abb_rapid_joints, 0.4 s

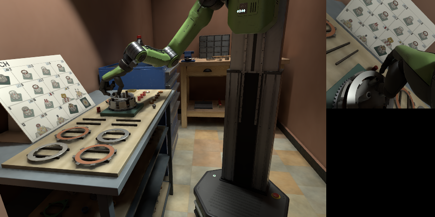R joints 4 39 102 -84 60, 474 -466 904, 2 -13 -99, 56 -82 12, 1, tips 18 34 107, 19 56 108, 7 44 68, -10 41 60. Torso joints 762. Base. Camera 1059 222 1121, -78 -55 -31, -56 83 -5
MoveAbsJ [3.8,38.8,102.1,-84.1,59.7], vmax, fine, tool0;
g_MoveTo 1.0;
Set_thumb [17.9,33.7,106.9];
Set_index [19.0,55.6,108.2];
Set_middle [6.7,43.7,68.0];
Set_ring [-10.0,41.2,60.3];
Set_torso [762.1];
Set_base [0.0,0.0,0.0];

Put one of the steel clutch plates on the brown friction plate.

MoveAbsJ [3.5,38.4,101.2,-82.9,59.8], vmax, fine, tool0;
g_MoveTo 0.4;
Set_thumb [18.4,37.8,104.6];
Set_index [18.9,51.8,106.9];
Set_middle [6.6,43.7,68.6];
Set_ring [-10.0,41.3,60.2];
